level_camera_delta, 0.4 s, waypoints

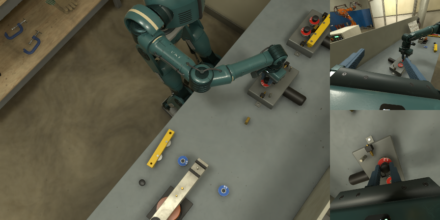R 296 1345 646, -1 100 0, -66 0 75, 25. L 435 1063 958, 8 16 -98, -94 34 -2, 110. Base. Camera 1438, -10 93 36, 99 11 0

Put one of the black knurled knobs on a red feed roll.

R500499501501465501515 L500500500
